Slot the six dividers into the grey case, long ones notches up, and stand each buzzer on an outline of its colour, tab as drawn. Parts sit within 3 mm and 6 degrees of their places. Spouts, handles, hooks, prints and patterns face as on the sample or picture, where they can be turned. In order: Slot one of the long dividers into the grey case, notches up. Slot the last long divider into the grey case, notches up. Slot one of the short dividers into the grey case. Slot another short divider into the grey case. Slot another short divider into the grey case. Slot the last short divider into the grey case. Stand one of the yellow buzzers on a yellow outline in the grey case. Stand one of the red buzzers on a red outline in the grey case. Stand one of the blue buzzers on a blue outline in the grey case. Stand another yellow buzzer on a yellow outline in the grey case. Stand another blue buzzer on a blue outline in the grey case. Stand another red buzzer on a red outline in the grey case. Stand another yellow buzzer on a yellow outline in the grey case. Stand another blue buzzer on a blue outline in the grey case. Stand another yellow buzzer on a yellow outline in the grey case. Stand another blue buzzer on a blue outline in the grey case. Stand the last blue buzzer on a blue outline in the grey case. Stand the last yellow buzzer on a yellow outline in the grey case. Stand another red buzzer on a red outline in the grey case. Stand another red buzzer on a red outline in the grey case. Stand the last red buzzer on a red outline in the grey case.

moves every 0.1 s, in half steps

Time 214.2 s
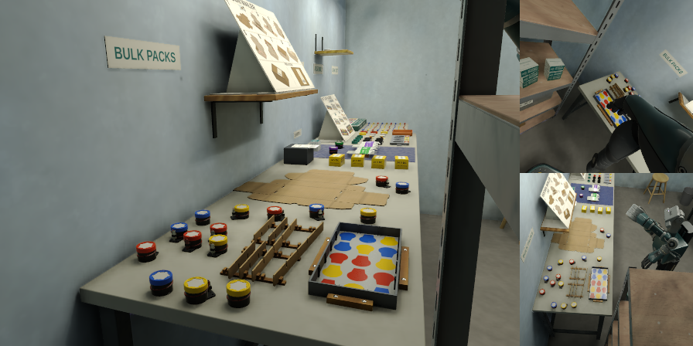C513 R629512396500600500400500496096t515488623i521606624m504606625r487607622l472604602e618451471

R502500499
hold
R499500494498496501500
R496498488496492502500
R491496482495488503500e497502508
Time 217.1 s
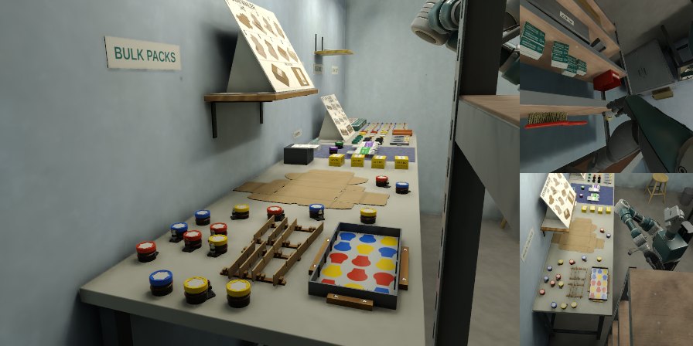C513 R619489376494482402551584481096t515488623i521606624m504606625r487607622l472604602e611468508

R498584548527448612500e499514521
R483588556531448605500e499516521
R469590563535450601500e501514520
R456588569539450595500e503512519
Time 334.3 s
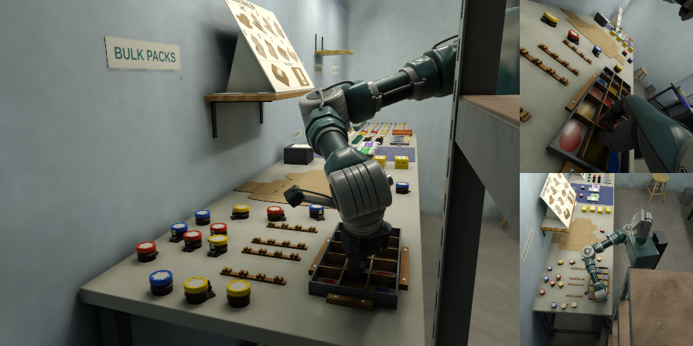C513 R540584412503600509536491593010t514535624i524560625m506560625r490542557l478541551e534520460

R503450501t501496500m501502500r500498504l500499504e487456501
R502460499t501500500m500499500r500499507l501499506e491464500
R502480499r500499505
R502494499t500501500m500499500l501499504
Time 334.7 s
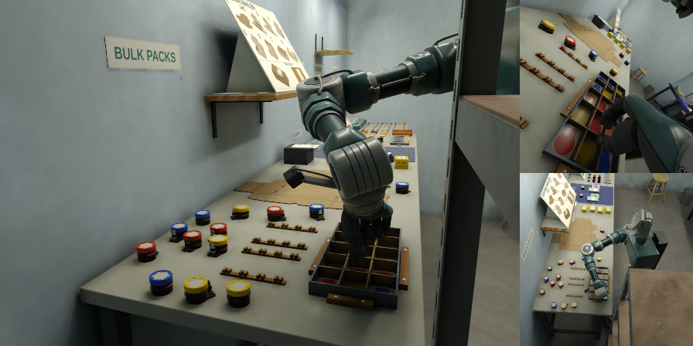C513 R540577412503600509537491593013t515533624i524561625m506561625r490540564l479539558e532513460

Rr500500502
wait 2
Rt500499501i500502501
Rt499489502i499513503m499494496
Rt499473503i498529503m499482476
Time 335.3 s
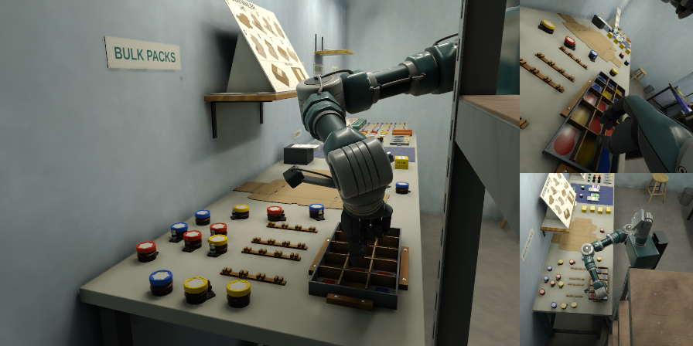C513 R540577412503600509537491593020t515528626i523568627m506557623r490541566l479539559e532513460

Rt500462499i496537499m499484461
Rt501465496i493532495m501492459
Rm501499475
Ri495508497
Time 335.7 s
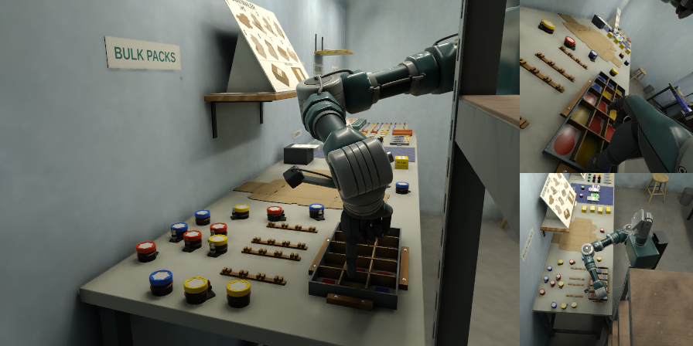C513 R540577412503600509537491593069t515490623i517605624m506543578r490541566l479539559e532513460

Rm500500495
hold
Rt500501501i500498501
R497496499500498500500t500512502i500487502
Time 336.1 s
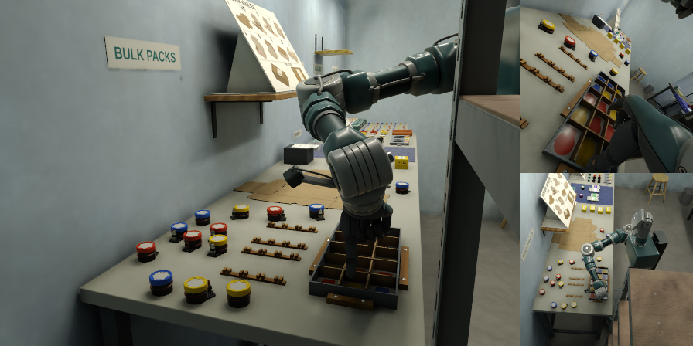C513 R540577412503600509537491593071t515488623i515605624m506544575r490541566l479539559e532513460

R488488499500494500500t500518502i500482502
R463482495500482500500t500515501i500485501e494466487
R432476491498466501500t500510500i500489500e493448479
R404480486496452502500t500510500i500489500e495454480
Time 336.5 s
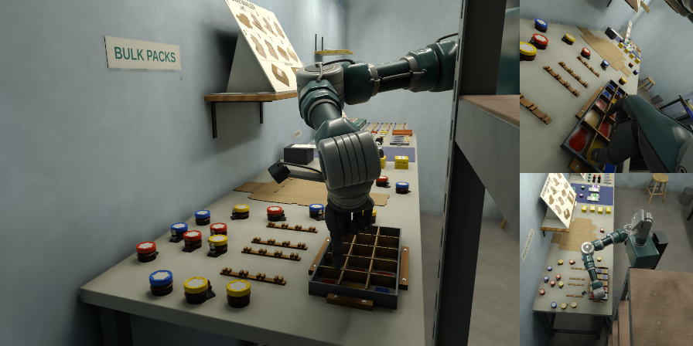C513 R532574411502600509524491597045t515505625i515587626m506544575r490541566l479539559e531507458

R386488486496444502500t500505500i500495500e500480489
R377496485496440502500t501520498i502483498m500500497r500500498l500500498e502508495
R375500486496438502500t500501500i500497500m500500499r500500501l500500501e503522501
R374500484496438502500t500502500l500500501e504528505
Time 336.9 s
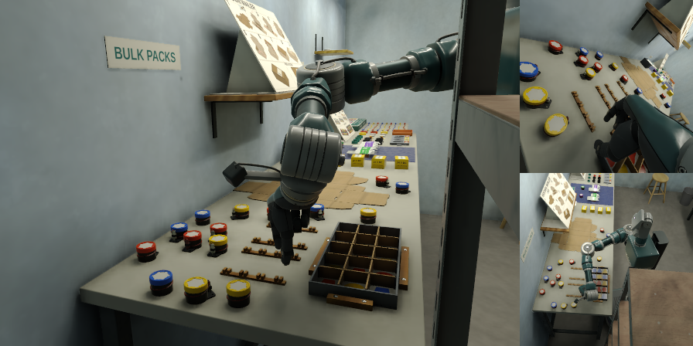C513 R504573407499600505478495597026t516518624i516574625m506544573r490540565l479539559e531506456

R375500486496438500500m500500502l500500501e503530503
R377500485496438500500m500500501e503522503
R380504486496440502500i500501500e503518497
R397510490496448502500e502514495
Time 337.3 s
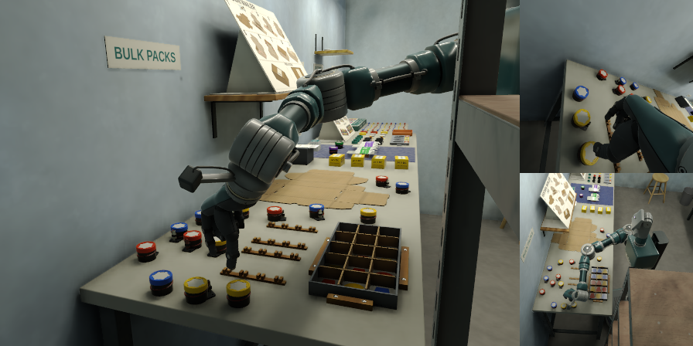C513 R478573404499600502439498579030t515516625i515578626m506544574r490540566l479539560e532510456

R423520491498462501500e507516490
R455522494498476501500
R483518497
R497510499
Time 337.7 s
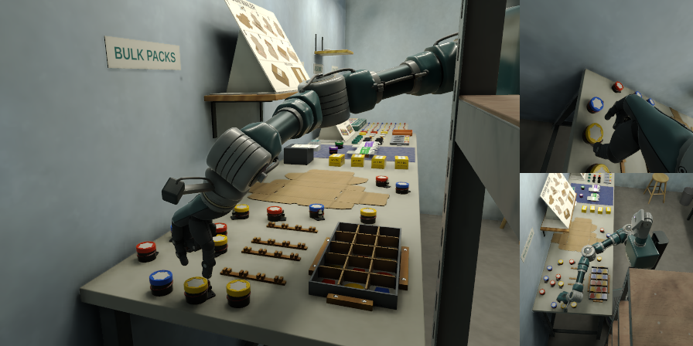C513 R469577403499600501428498569030t515516625i515578626m506544574r490540566l479539560e533512454

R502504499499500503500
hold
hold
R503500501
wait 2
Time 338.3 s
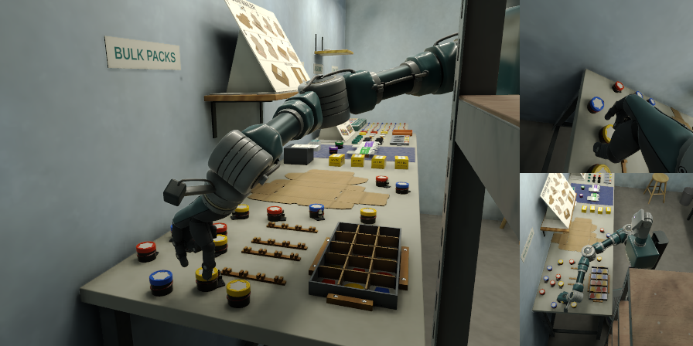C513 R469577403498600501428498569030t515516625i515578626m506544574r490540566l479539560e533513455

R505498506
R509496516
R515496533500498500500
R518496545e496508559
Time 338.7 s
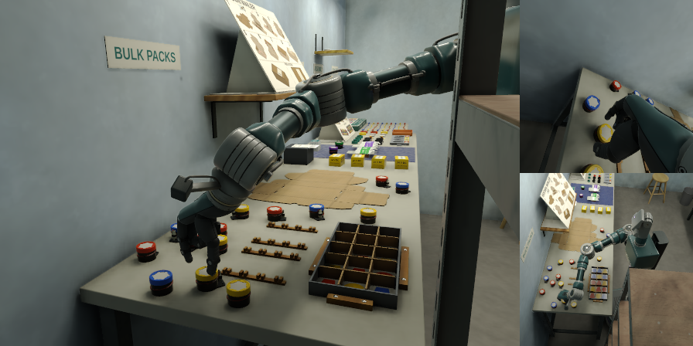C513 R471577407498600501427498569030t515516625i515578626m506544574r490540566l479539560e532512459

R517498543500498500500e501520555
R514502531e504520538
R509502516
R504502505
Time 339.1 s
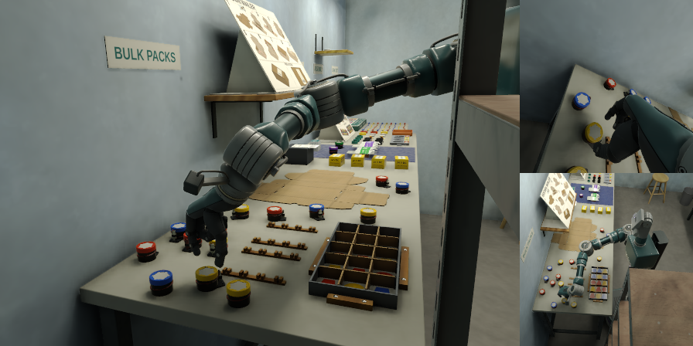C513 R473577413498600501427498568030t515516625i515578626m506544574r490540566l479539560e532515468

hold
hold
hold
R501498497
R498498496
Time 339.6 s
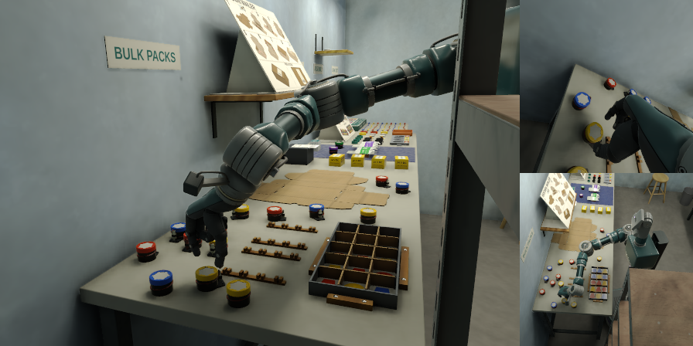C513 R473577413498600501427498568030t515516625i515578626m506544574r490540566l479539560e532515468

hold
R501500497
R501500497
hold
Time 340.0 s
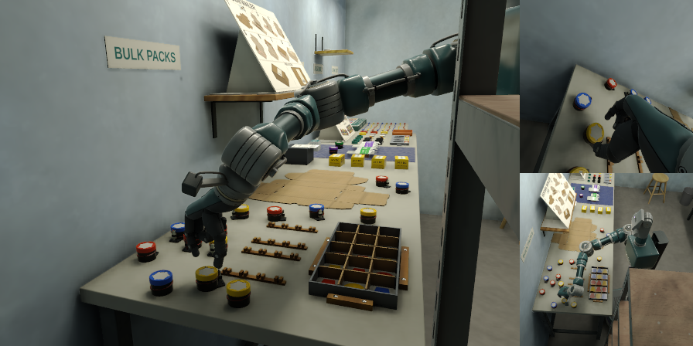C513 R473577413498600501427498568030t515516625i515578626m506544574r490540566l479539560e532515468

hold
hold
R502506499
R502516499
R500520500
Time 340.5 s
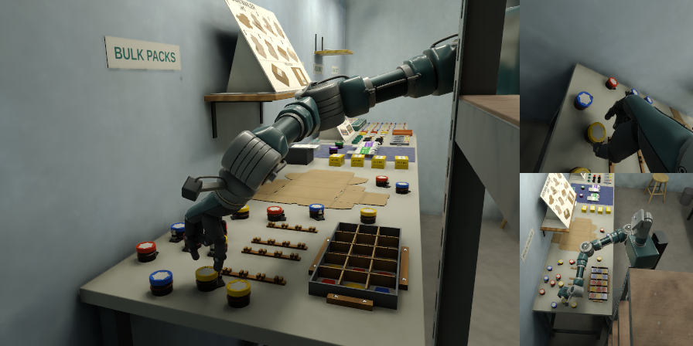C513 R473579413498600501427498568030t515516625i515578626m506544574r490540566l479539560e533516467

R499520498498500501500
R502518499
R502516499
R502512499
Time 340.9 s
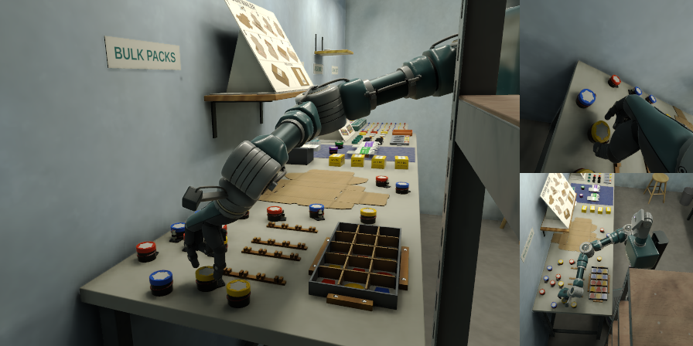C513 R472583413498600500427498568030t515516625i515578626m506544574r490540566l479539560e533518467

R502508499t500503500i500497500
R504502498500498500500t500506500i500495500
R502500499i500495500
Rt500505500i500495500
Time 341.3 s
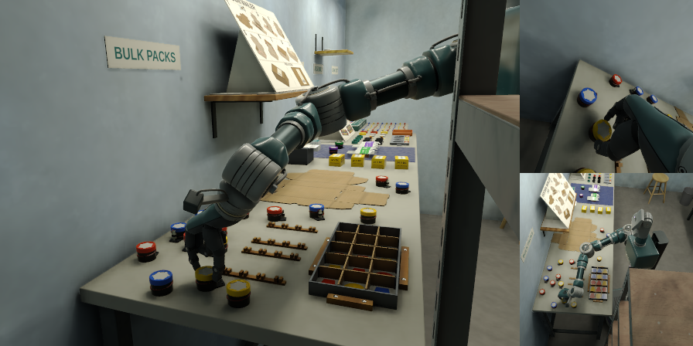C513 R472584413498600500427498568024t515520625i515574626m506544574r490540566l479539560e533519467

Rt500505500i500495500
Rt500503499i500496499r500500499
Rt500509498i500491498m500500498r500500498l500500498
R502498499t501514497i502486497m500500497r500500497l501500497
R502490499t500513497i501488497m500500497r500500497
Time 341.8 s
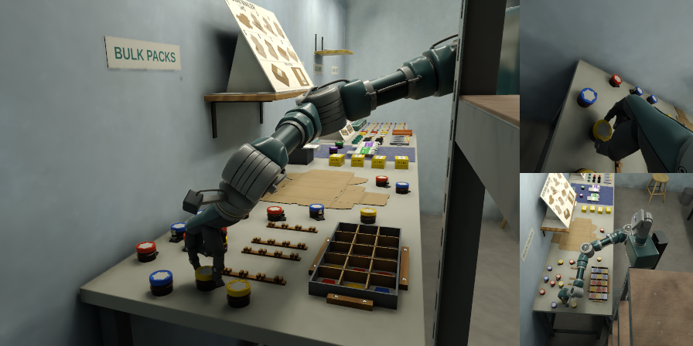C513 R472584413498600500426499568022t515522624i515572625m506544573r490540565l479539558e533519467

R504476498t501512498m500500497r500500497l501501497
R506454499500498500500t501511498i501489498m500500497r500500497
R513436501500494500500m500500497r500500497l500500498
R540440506500484500500i501490499m500500497r500500497l500500498
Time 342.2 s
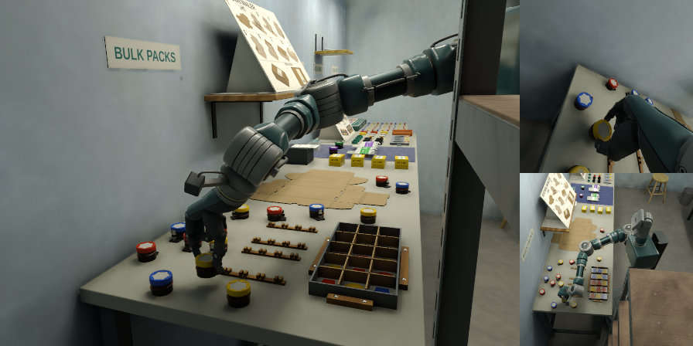C513 R473575413498600500425498566021t515522624i515572625m506544569r491540561l479540555e532514469

R573458511500472500500t501510498m500500497l500500498
R604480517500460500500m500500497r499500497l500501498e509496588
R625492520500452500500e516500594
R639500521501448497500t500510498m500500497r500501498l500501498e521500589
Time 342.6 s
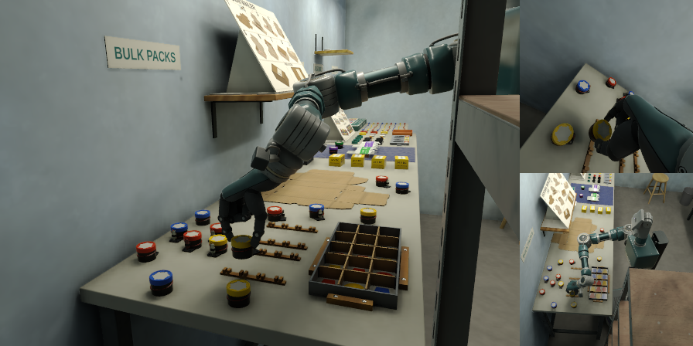C513 R493570416497600499410498544021t515522624i515572626m506544565r490540558l479540553e533512486

R638500519501448497500m500501498
R637502517501448497500l500501499
R630502516499450498500m500501499r499501499l500501499
R610508514500458500500
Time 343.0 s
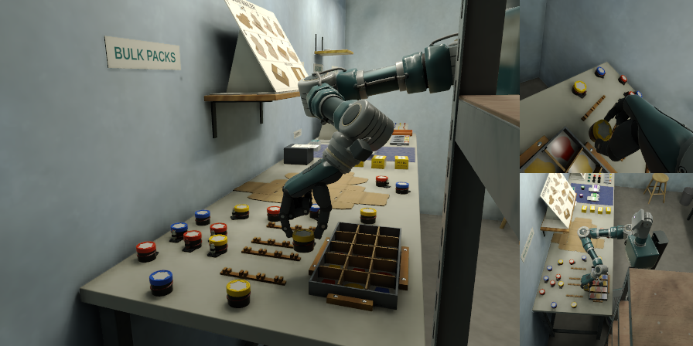C513 R521570420498600499400498509022t515522624i515572626m506545563r490541557l478541551e538510501

R581514509502468499500
R546516504501482497500r500502499
R517512499
R504508498
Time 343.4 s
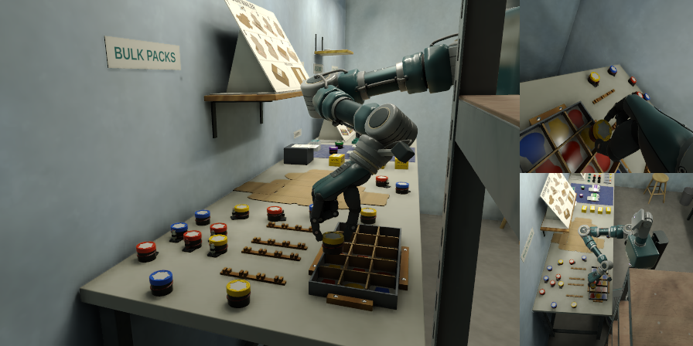C513 R532572422499600499400499494022t515522624i515572626m506545563r490543556l478542551e540511505

hold
hold
hold
R501510497501498502500
R501522497501496502500
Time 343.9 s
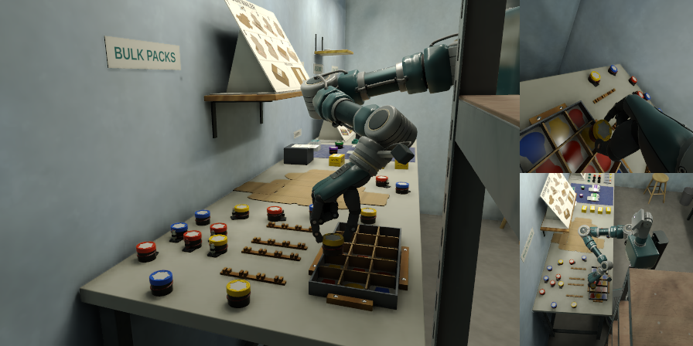C513 R532574422499600499400498494022t515522624i515572626m506545563r490543556l478542551e540512505

R502530495
R502530495500498500500
R503526497
R502522499
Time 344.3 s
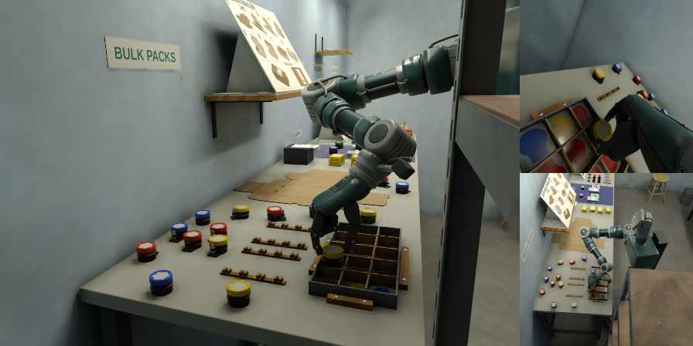C513 R532580422498600499400498492022t515522624i515572626m506545563r490543556l478542551e541515504

R502518499
R501512497
R501506497
hold
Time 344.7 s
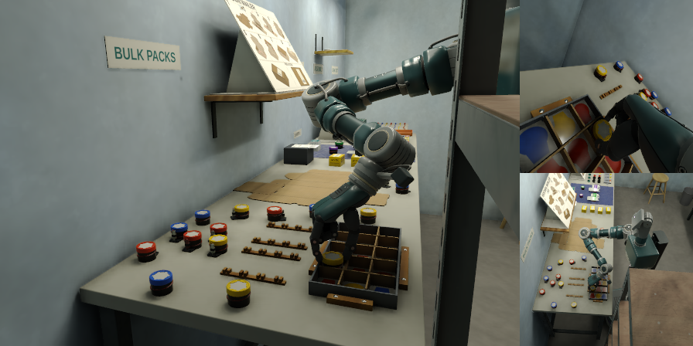C513 R532583422498600499400498492022t515522624i515572626m506545563r490543556l478542551e541517504

hold
hold
R502498499501498502500t500505499i501495499
Rt499500500i500499500
Rt500499500i500501500
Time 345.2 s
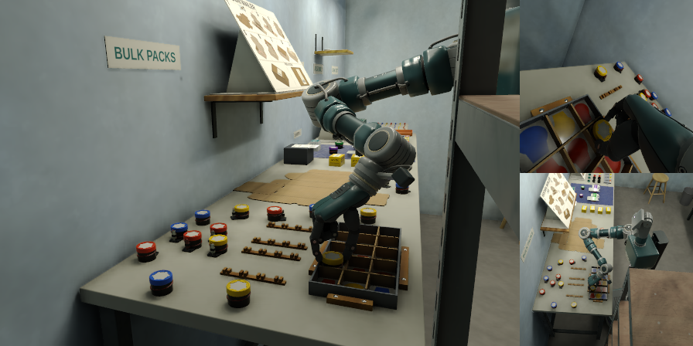C513 R532582422498600499400498491023t515521624i515573626m506545563r490543556l478542551e541517504

Rt500498500i500502500
Rt500498500i500502500
Rt500497500i500503500
R503490497t500496500i500504500m500499504r500498504l500499503
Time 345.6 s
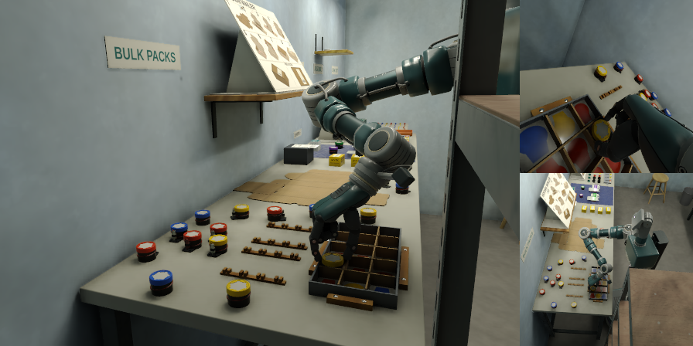C513 R532582422498600499400498491027t515519624i515575626m506545563r490543556l478542551e541517504

R499478498m500499506
R485460500500502500500m500500507r500498507l501498506
R466448507m500500506r500500504l500499504
R430458514502502499500m500500505r500500504l500500503
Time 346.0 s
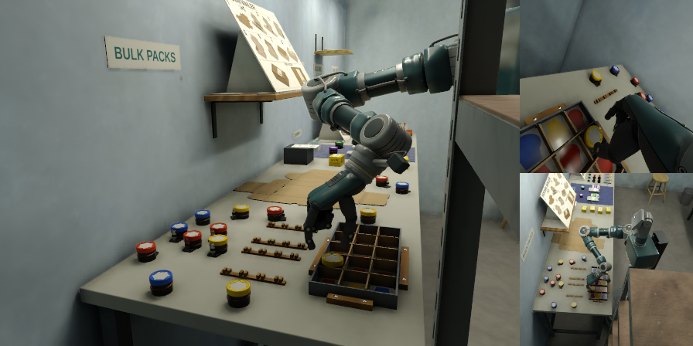C513 R528575422498600499400498492031t515516624i515579626m506544570r490541562l478540556e540511506

R396476523502502499500m500499504r500500502l500500502
R374490526502504499500r500500502
R368498529503504501500r500500502
R366500528l501500501
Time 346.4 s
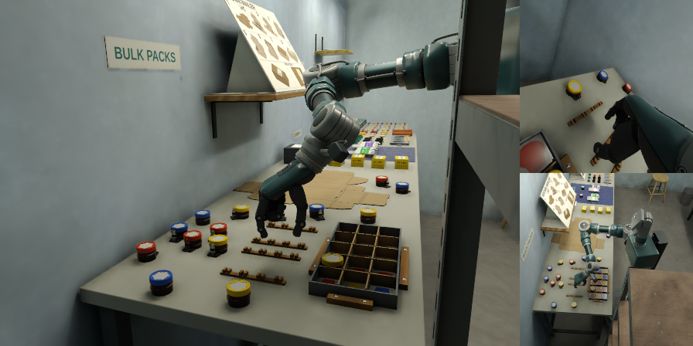C513 R504572428499600501400499494031t515516624i515579626m506543574r490541564l478540558e541504510

R366500528503502501500r500499501
R366498528503502501500r500499501
R366500530503504501500l500499501
R366500530
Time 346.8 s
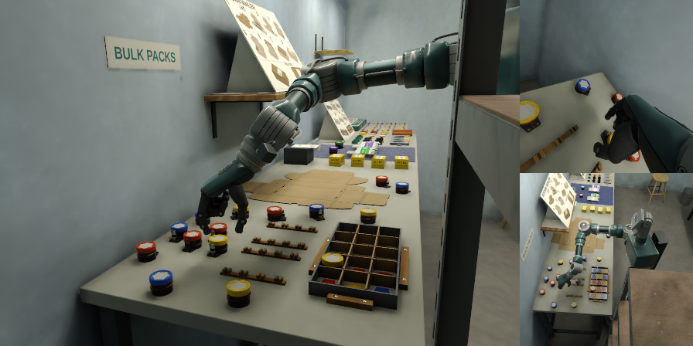C513 R475572434499600502400499496031t515516624i515579626m506543574r490540566l479540559e539502506

R366500528502504504500
R367500527503504503500
R374504526
R395512521503502501500
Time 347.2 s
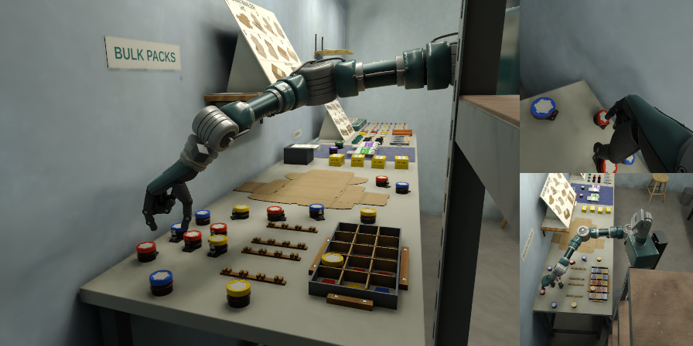C513 R447572440499600503400499498031t515516624i515579626m506543574r490540566l478539559e534504493

R423522515
R461524507
R487520501
R501510497
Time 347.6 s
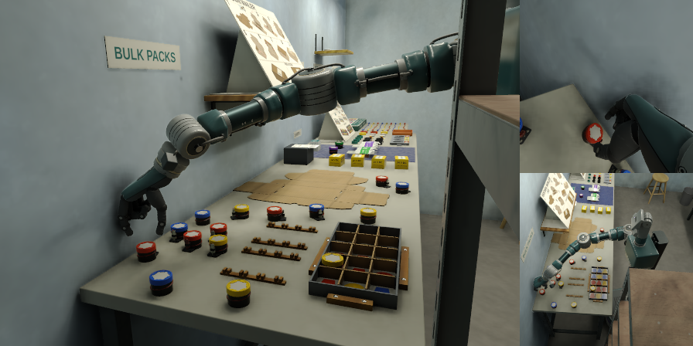C513 R435576443499600504400499499031t515516624i515579626m506543574r490540566l478539559e532508482

hold
hold
hold
hold
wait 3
